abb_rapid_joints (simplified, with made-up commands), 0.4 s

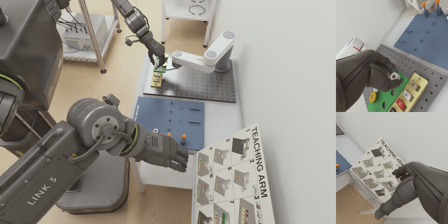R joints 140 80 -121 129 79 -74 50, 442 -299 356, 0 0 -100, 100 0 0, 81, tips 13 -10 103, 18 89 104, 3 90 105, -11 90 102, -24 88 86. L joints 97 75 -123 125 51 -35 40, 442 249 133, 1 -1 -100, -88 47 -1, 11, tips 13 -27 104, 20 -51 105, 5 -50 105, -8 -34 48, -18 -34 43. Torso joints 769. Base. Camera 439 -487 807, 5 57 -82, 100 -5 2
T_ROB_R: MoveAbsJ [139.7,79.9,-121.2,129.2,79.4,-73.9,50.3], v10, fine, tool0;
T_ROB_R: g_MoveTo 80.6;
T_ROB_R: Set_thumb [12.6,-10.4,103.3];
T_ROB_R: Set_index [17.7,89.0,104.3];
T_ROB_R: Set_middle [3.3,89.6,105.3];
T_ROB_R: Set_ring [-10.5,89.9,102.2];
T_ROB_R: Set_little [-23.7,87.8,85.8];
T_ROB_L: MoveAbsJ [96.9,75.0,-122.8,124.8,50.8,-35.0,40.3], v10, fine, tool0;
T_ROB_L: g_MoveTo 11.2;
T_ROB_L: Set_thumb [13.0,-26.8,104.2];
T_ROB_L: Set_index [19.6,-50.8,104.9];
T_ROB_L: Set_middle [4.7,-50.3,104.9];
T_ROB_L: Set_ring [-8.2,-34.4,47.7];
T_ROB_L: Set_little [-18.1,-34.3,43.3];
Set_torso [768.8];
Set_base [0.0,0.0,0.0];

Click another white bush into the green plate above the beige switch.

T_ROB_R: MoveAbsJ [139.7,80.0,-121.2,129.3,79.4,-74.0,50.3], v10, fine, tool0;
T_ROB_R: Set_thumb [12.5,-10.3,103.3];
T_ROB_L: MoveAbsJ [95.9,75.3,-123.0,124.4,50.4,-34.3,39.4], v30, fine, tool0;
T_ROB_L: g_MoveTo 0.0;
T_ROB_L: Set_thumb [13.0,-34.8,102.2];
T_ROB_L: Set_index [19.6,-47.8,103.9];
T_ROB_L: Set_middle [4.7,-47.3,103.9];
T_ROB_L: Set_ring [-8.1,-35.8,47.2];
T_ROB_L: Set_little [-18.0,-35.0,42.5];
Set_base [0.1,0.0,0.0];
